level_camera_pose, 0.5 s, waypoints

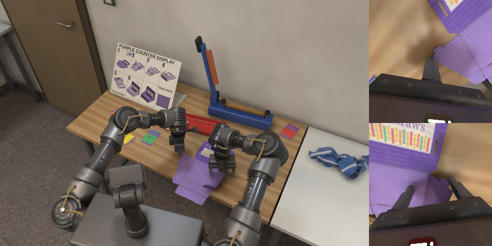R 139 1228 848, 5 100 0, 100 -5 -7, 89. L -60 1229 980, 0 100 0, 10 0 -99, 0. Base. Camera 1244, -2 72 69, 100 3 0
R535807462505600500600495493089 L485807495500600500510500401000 B500500500

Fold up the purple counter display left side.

R535809462507600499600493493090 L488799494500600500510500401000
